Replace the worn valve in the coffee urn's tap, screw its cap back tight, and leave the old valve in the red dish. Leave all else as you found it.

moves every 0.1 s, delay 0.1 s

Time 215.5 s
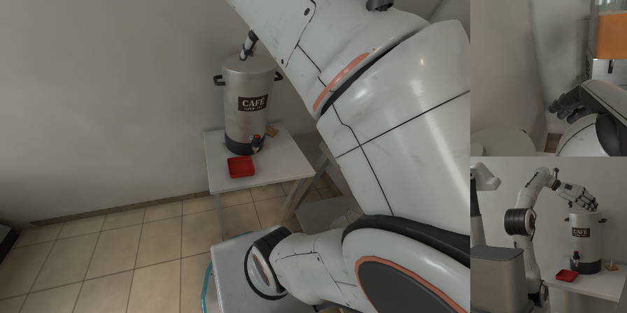C548 R525535387500576565600495506136t521485675i530648677m506649678r482650673l460647646e535532254

hold
B497502498
B489508493
B478517486
B468526480
B461532475
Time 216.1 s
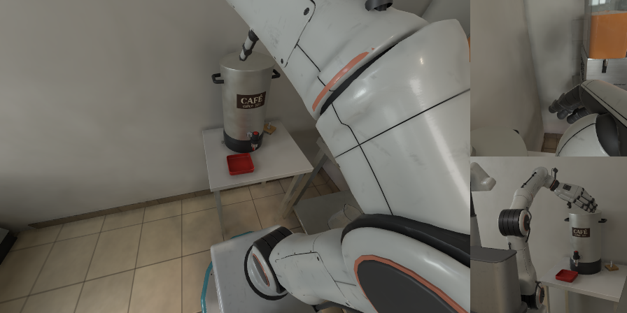C548 R525536387499577564600495507136t521485675i530648677m506649678r482650673l460647646e535532256

R499499498 B456535472
B453537470
B453537470
B456535472
B461532475
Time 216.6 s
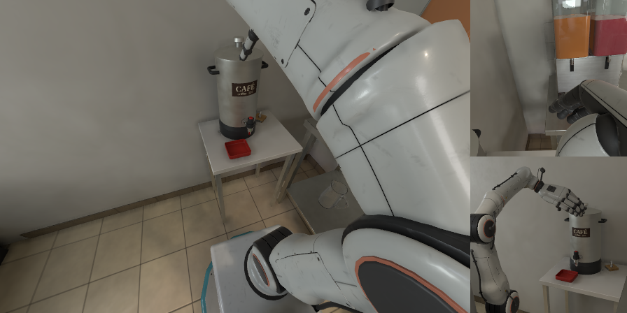C548 R525535387500576565600495507136t521484675i530648677m506649678r482650673l460647646e535532255

B469526479
B478517485
B488509492
hold
hold
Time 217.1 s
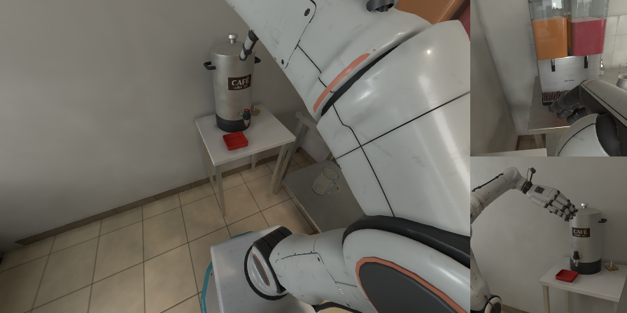C548 R525535387500576565600495506136t521484675i530648677m506649678r482650673l460647646e535532255

hold
hold
hold
R500498500
R500492500e500492500
R501483500e500483500
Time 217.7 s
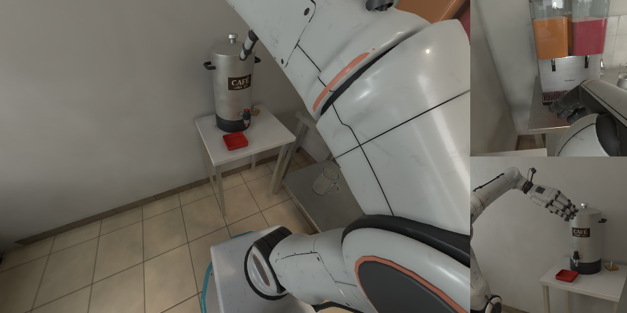C548 R525535387500576565600495506136t521484675i530648677m506649678r482650673l460647646e535531255

R501476500e500478500
R500473500e499478502
R500476500e499479501
R501479500e500479500
R501480500e500480499
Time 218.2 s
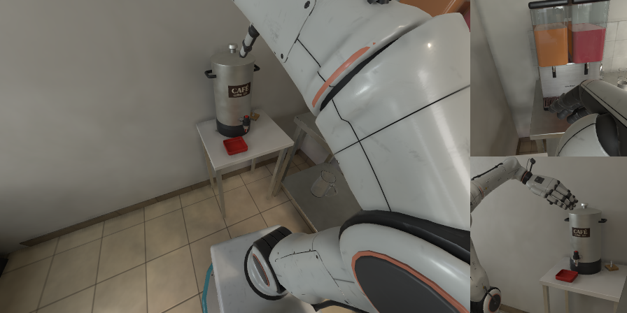C548 R525533387500576565600495506136t521484675i530648677m506649678r482650673l460647646e535532255

R500480500e500480499
R500486500e501480498
R501494500e501488497
hold
hold
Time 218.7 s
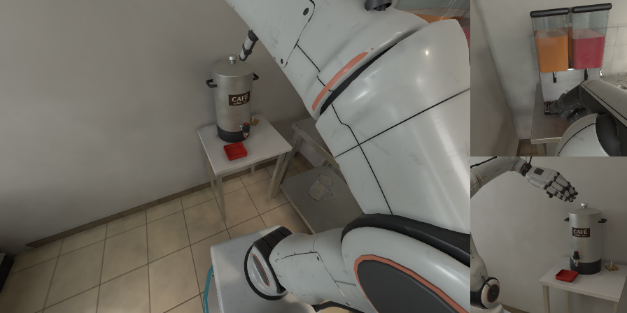C548 R525536387500576565600495506136t521484675i530648677m506649678r482650673l460647646e535532254

hold
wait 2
Rr500498500
Ri502500500m501500500r500472500l501489505
Ri503500500m502500500r501427480l505450508
Ri503500500m503500500r503413438l510414480
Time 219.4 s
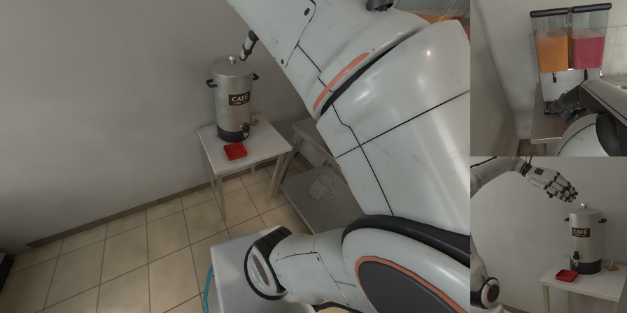C548 R525535387500576565600495506136t521485675i532648677m507649678r482616671l462630653e535532254

Rr503441426l509423439
Rr502480445l506460437
Rr501499479l501495459
Rr501500493l500502491
R500500500t500502501i500494501m500497500l500502494
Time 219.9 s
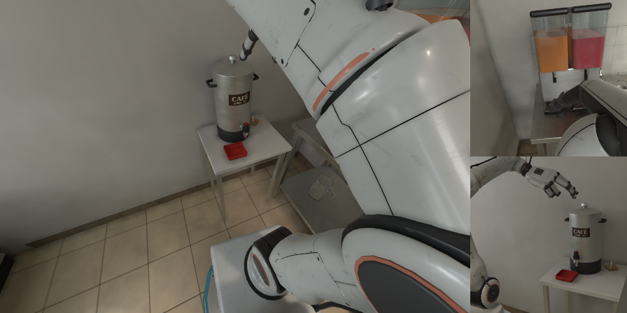C548 R525535387500576565600495506136t521484675i533648677m509649678r486557596l470555588e535532255

R499504502499499500500t500508501i500489501m500492500l500501497
R498509504498499499500t500512502i501486501m500488500
R497517509495498498500t500514501i501488500m500488500
R495526514493497498500i500489500m500488500
R494537519491496498500i500489500m500488500
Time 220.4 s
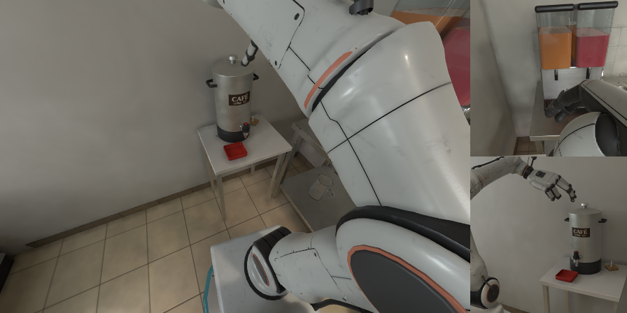C548 R524543391499581559599494510112t521499678i534630678m509634678r486557594l469556585e533532257

R492546521489494497500i500489500m500488500
R491553523487493497500t500501498i500489500m500488500
R491558525486494497500t500507499i500489500m500488500
R492561525486494498500t500511500i500489500m500488500
R492562524486493499500t500511500i500488500m500488500
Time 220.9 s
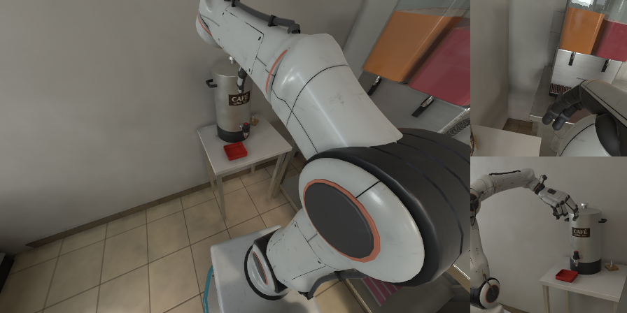C548 R519570401498592540597492522089t522505677i534614678m509617678r486557594l470556585e528531267

R493561522487493499500t500512500i500495500m500489500
R492560522488494499500t500511500i500496500m500495500
R492555522489496500500t500511500i500498500m500497500
R493548521492496501500t500511500
R494538518495497501500t500507499i500495499m500495499r500501499l501500498
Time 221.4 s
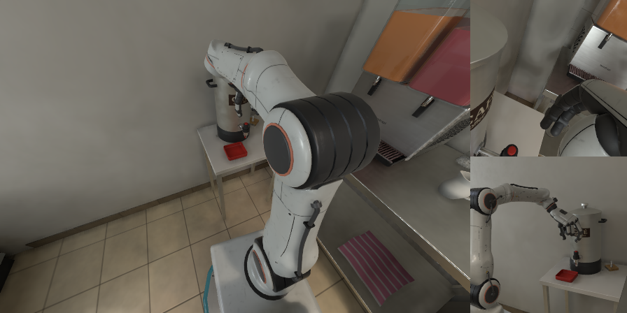C548 R515605413496599515594499534059t522524677i534604678m509605678r486557594l470556585e520533290

R495528515496498500500t500501500i500500499m500499500r500501500l501500500
R495516511t500501500i500499500m500499500
R497509507i500502500m500502500l500500501
R499503503t500502500
Ri500501500
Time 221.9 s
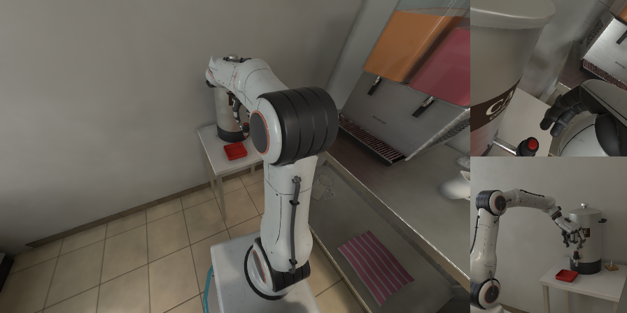C548 R513615419496599511594500535054t522528677i534603678m509604678r486557594l470556585e518535298

hold
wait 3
R501498499
R501497499
hold
R501499499
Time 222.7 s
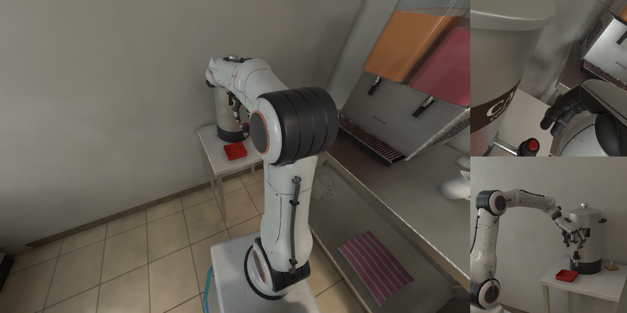C548 R513614419496599511593500536054t522528677i534604678m509604677r486557594l470556585e518535298

hold
Rt500503500i500498500m500498500
R501502500500502501500t500505500i500496500m500496500
R501506502501504502500i500496500
R500513504501506502500t500504500i500496500m500496500
R500518505501507502500t499504500i500496500m500496500
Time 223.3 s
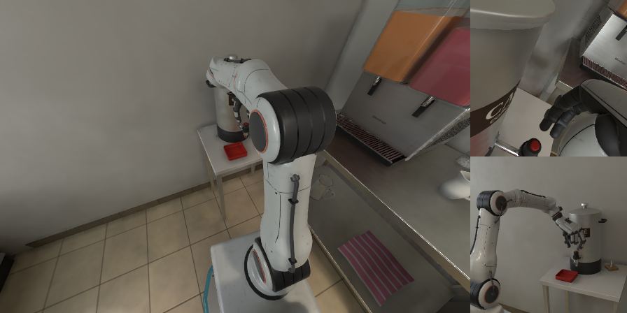C548 R513617420494599512595502530045t522533677i534600678m509600677r486557594l470556585e517536300

R500519504501506501500i500496500m500496500
R501517502501504501500t500504500i500496500m500496500
R501513501t500504500i500496500m500496500
R501507500t500504500i500496500m500496500
Rt500504500i500496500m500496500
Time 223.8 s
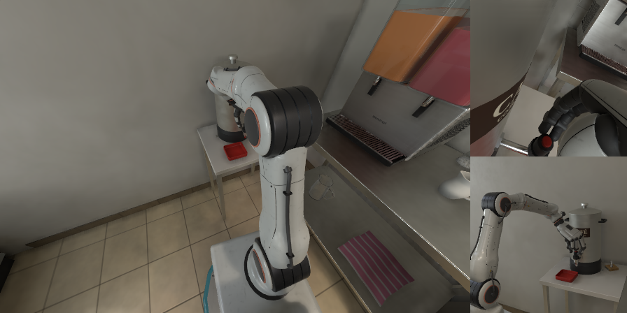C548 R513625422494599514597503524034t521538677i534594678m508594677r486557594l470556585e516538304

Rt500504500i500496500m500496500
Rt500504500i500501500m500501500
Rt500504500i500501500
Rt500504500
Rt500504500
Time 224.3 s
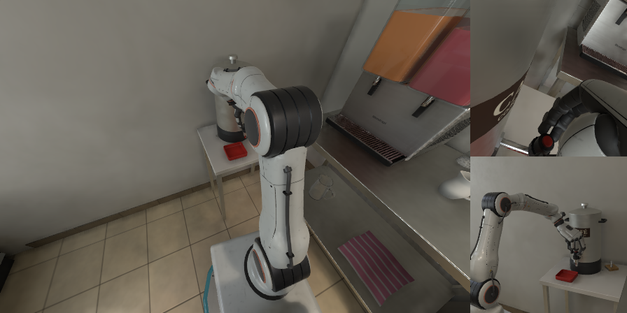C548 R513626422494599514597503524028t522544677i534593678m508593678r486557594l470556585e516538304

Rt500504500
Rt500504500
Rt500504500
Rt500506498i499496499m500497499l500500499
Rt502520493i498488497m500490497r500500496l500500496
R501500499500496499500t503533486i497481494m500484494l501500496
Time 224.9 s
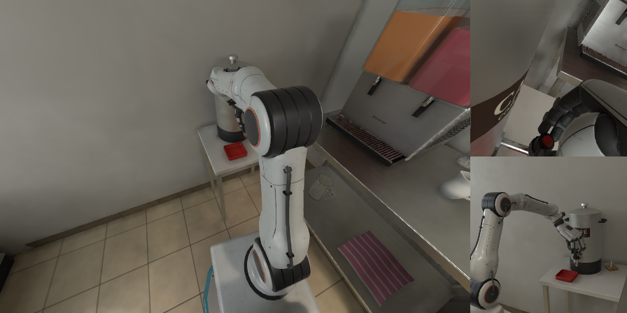C548 R513626422494599514597503524021t522550676i534592678m509592677r486557593l470556584e516538304

R501499500499491498500t504536484i497480493m500483493r500500496l501501496
R501498500498482497500t504536484r499500496l501501496
R501498500497473496500t502536485r499500496
R501498501498464495500r500501496l501501497
R501498501499458496500i498480494r500501496l500501497
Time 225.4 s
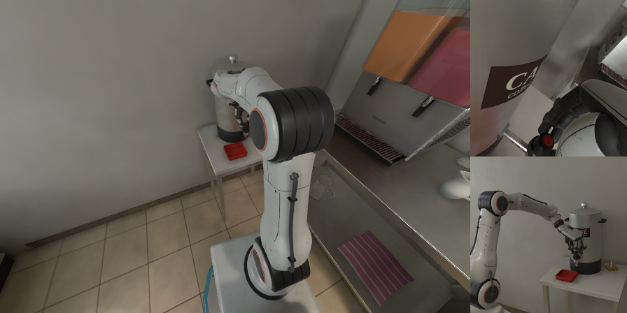C548 R513626422496600507584499554019t526551676i533592678m508590677r486557586l470557578e518536300

R501498500501459497500
R501498500503462498500t499536485r500501496l500501497
R501498500504468499500
R501498500505473499500i496482494m499483493r500501497l500501497
R501498500505477500500t505535485r499502498l500501498
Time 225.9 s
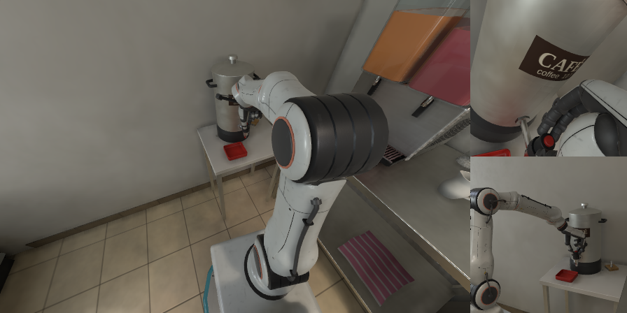C548 R513626421497600506530495595018t519551676i535590677m509592678r486559581l469559574e524532288

R501498500504481500500
R502498501504483500500
R501498501505484499500
R501498501505485499500
R501498501504484499500t507535485r500501499
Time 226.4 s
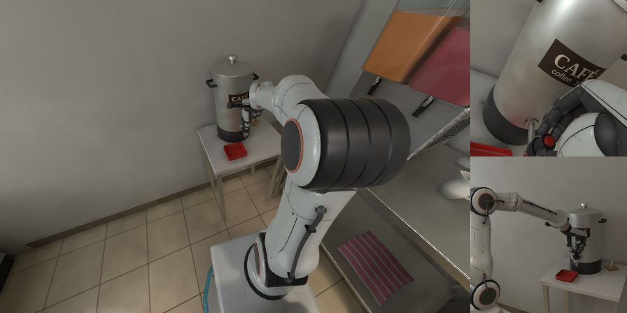C548 R513626421496599511492489599019t519551675i534590678m508592678r486560580l469559572e526532284

R501498502504484498500
R500498502504482497500t508534486m499481491
R500498502504481496500
R499498502504478495500
R499498502504475495500
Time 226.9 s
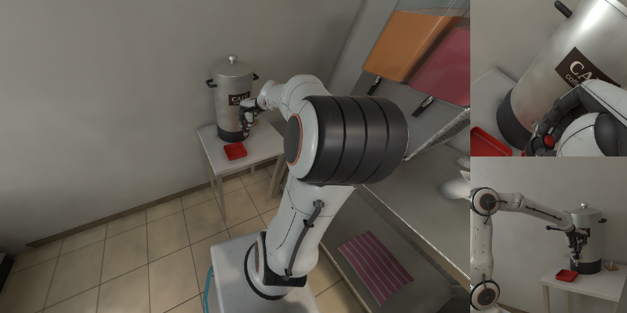C548 R514626421499599514457487589018t521551676i534591678m508591678r486561579l469559572e528532287

R499498502503472495500
R499498502503469495500
R499499502502464496500
R499499502502461498500
R500499502501460500500
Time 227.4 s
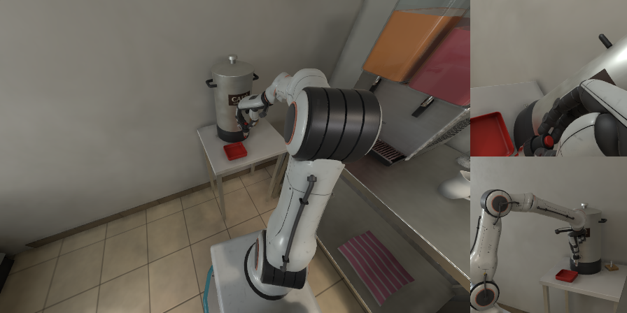C548 R514626422500598518416491553019t523550676i534591678m507590677r486561579l469559572e530535297

R500499501500459501500t503536485m501484492
R499499501499460501500
R499499501499461501500
R499499500499466501500
R498499500499473501500
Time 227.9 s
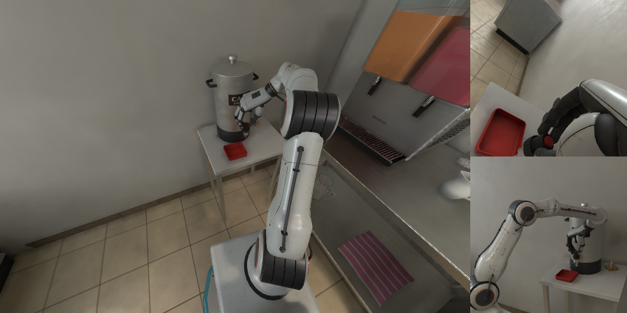C548 R515626422487598514403491476019t522550676i534590678m509590678r486561579l469559572e536550325

R498499499499481501500
R498499498498488501500
R497499498498494500500
hold
R498499497500499501500
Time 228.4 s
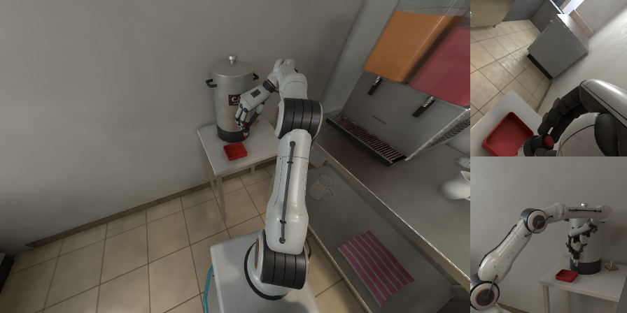C548 R515626423485598510410491457019t522550676i534590677m509590678r486561579l469559572e536558333

hold
hold
R500499499500500500500
hold
hold
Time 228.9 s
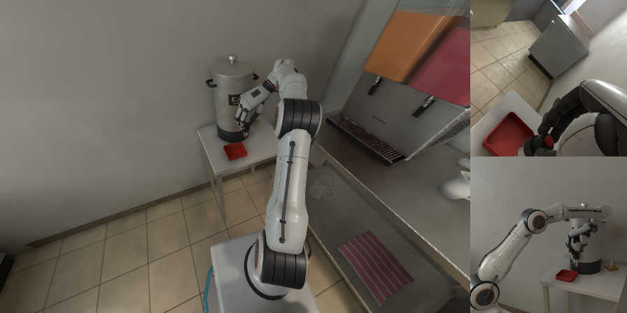C548 R515626423485598510411491456019t522551676i534590678m509591678r486561579l469559572e536558333

hold
hold
R500499499500500500500
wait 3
R499499498500501501500t502523492i498488497m499488495
R498499497t500506498i500497499m500497499
R498499497500502501500t500499500i500501500m500501500
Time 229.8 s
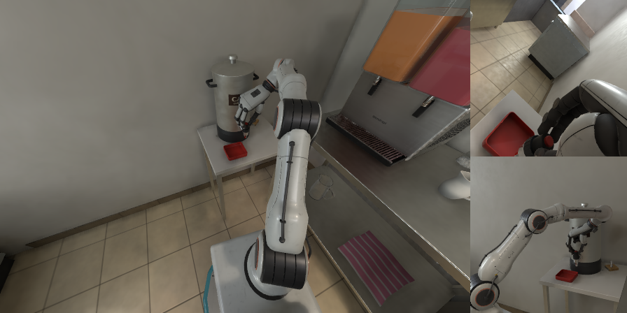C548 R515626423485598509410491457019t522550676i534590678m509591678r486561579l469559572e536558334

R498499498500502501500t501499500i500502500m501502500r501500500l499500500
R499499498501504501500t501500500i500503500m500503500
R499499498501508501500t501500499i500503500m500503500
R499499497500518501500t500494499i500504500m500504500r499499502l502498503
R499499497500528500500t500492500i500502501m500502500r500495505l501499504
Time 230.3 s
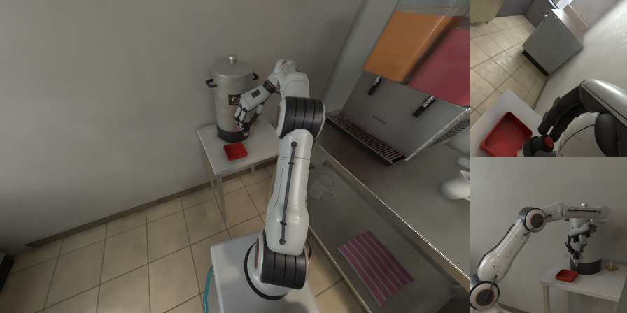C548 R515626422486598511406490467027t521546676i534594678m509594678r487561579l468559572e536553328

R499498497501534500500t500491500i499500500m500499500r499497509l502497508
R498498497501538500500t500496501r500499505l500499505
R498498497501540500500t500499500r500500503
R498498497502541500500t500501500r500500503l500500502
R499498498502541502500t500501500l501500502
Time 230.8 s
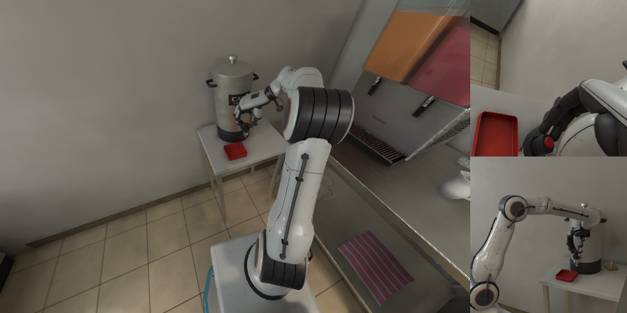C548 R514626422496599516406491533035t521538676i533594678m509594678r486557587l469557579e532538304

R499499498501540504500r500500503l501500502
R500499498500538505500r500500503l501500502
R499498498500534506500r500500503l500500502
R500498499500530507500r500500503l500500502
R500499499499527506500l500499502
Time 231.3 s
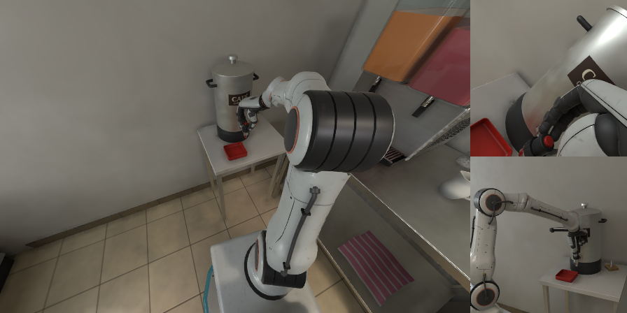C548 R514626422499599515446487583034t521538676i533594678m509594678r486557592l470556583e528533290

R500499500499523505500
R500498500499519504500l501499501
R499498500498517503500
R499499500497516502500
R499499500497516502500
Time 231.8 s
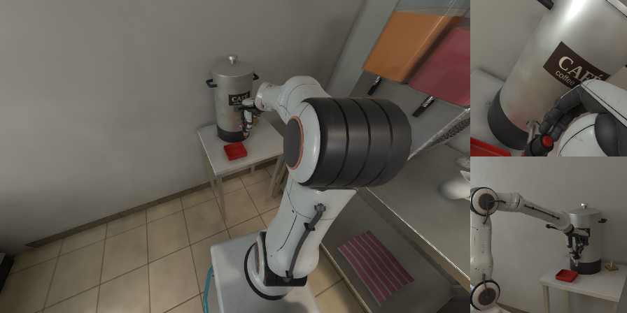C548 R514626422495599512489487599034t521538677i533594678m509594678r486557594l470555585e527532284

R500499500498516501500
R499499500497516500500
R499500500497518500500
R500500500497520500500
R499499500496524500500
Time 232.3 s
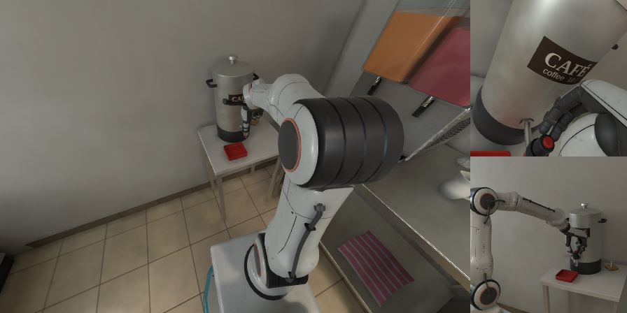C548 R514626422495600508522493597034t521538677i533594678m509594678r486557594l470555585e525532286

R499499500496529501500
R500500501498536501500
R500500500499542502500
R499500499500543504500
R499500499501541505500
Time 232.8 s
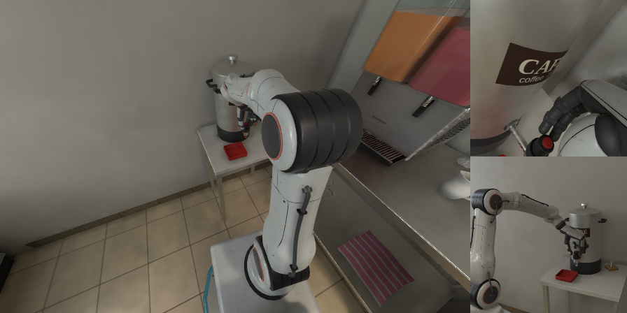C548 R514626422496600507572498570034t521538677i533594678m509594678r486557594l470555585e521534294

R500501498502532504500
R500501498502520503500
R500500498500509502500
hold
R501500499499500500500
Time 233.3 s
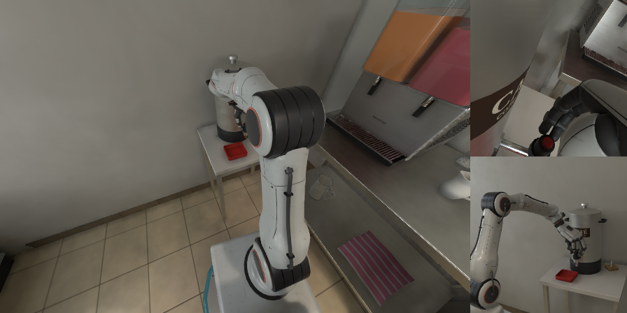C548 R513626422494599514596503526034t521538677i533594678m509594678r486557594l470555585e516538304

hold
R501499499500500500500
R500499499
Rt500505500i500497500m500495500
hold
Ri500497500m500495500
